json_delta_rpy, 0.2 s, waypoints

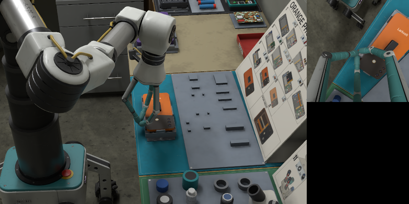R 354 -239 33, -18 -1 -98, 98 9 -18, 4, tips 0 -3 198, 11 3 199, -10 3 199. Base. Camera 343 -1325 958, 3 78 -62, 100 -5 0

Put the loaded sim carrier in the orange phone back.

{"arm": {"position": {"x": 2.8, "y": 0.3, "z": -0.8}, "rotation": {"roll": 0.0, "pitch": -2.0, "yaw": 0.0}, "grip": 0.00, "thumb": {"thumb_x": 0.0, "thumb_y": 2.7, "thumb_z": -1.4}, "index": {"index_x": -10.9, "index_y": -3.2, "index_z": -3.8}, "middle": {"middle_x": 10.7, "middle_y": -3.3, "middle_z": -3.8}}}
